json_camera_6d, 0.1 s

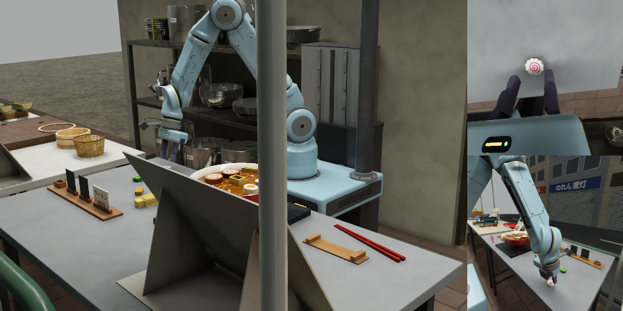R -226 -1 1722, -20 98 7, -69 -19 69, 40. Base. Camera 540, -3 -96 -29
{"arm": {"position": [-0.226, -0.001, 1.722], "rotation": [-0.691, -0.093, -0.717, -0.694, -0.193, 0.694], "gripper": 0.040}, "base": [0.000, 0.000, 0.000]}

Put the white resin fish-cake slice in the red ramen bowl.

{"arm": {"position": [-0.230, 0.020, 1.723], "rotation": [-0.677, -0.089, -0.730, -0.709, -0.188, 0.680], "gripper": 0.040}, "base": [0.000, 0.000, 0.000]}
